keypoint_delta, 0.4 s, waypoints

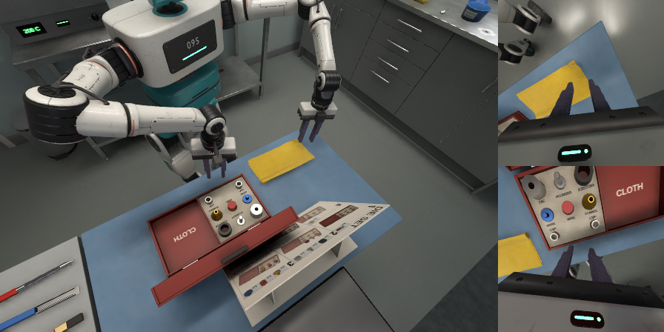R -103 683 418, -5 100 -2, -99 -5 -12, 38. L 250 718 614, -7 99 -9, 99 8 14, 38. Base. Camera 783, 2 83 55, 100 -2 0

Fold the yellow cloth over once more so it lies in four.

R458483458489500517503498473 L500503478504499538517505498 B500500500
